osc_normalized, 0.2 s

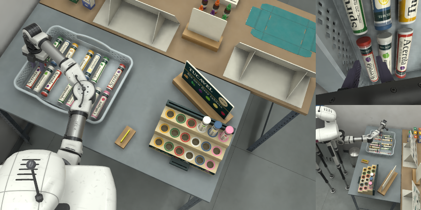R 818 190 916, -23 10 -97, -41 -91 0, 35. Base. Camera 7 -262 2494, 37 -7 -93, -1 -100 7

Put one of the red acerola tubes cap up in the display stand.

[-0.001, 0.001, -0.121, -0.002, 0.003, 0.007, 0.36, 0.000, 0.000, 0.000]
